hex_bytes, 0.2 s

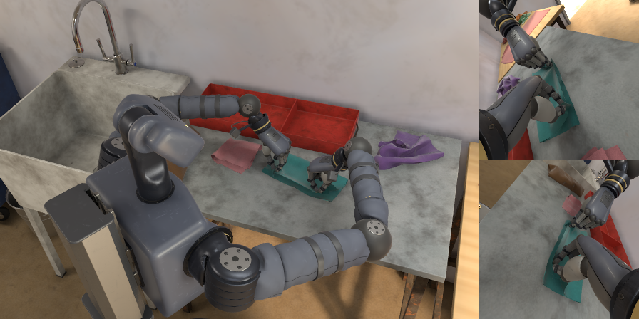R 175 1107 1040, 1 100 -1, -79 2 61, 0, tips 15 41 123, 19 54 124, 6 45 63, -10 43 56, -22 42 51. L 49 1107 1140, 0 100 0, -81 0 59, 0, tips 16 -40 123, 17 -54 124, 7 -45 63, -10 -43 56, -22 -42 51. Base. Camera 1141, -4 68 73, 100 6 0

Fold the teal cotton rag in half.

80080281C7FE800819FFF8008008008008008008008008008008008008008008008007FC820800800800FFF800800800800800800800800800800800800800800800800800800
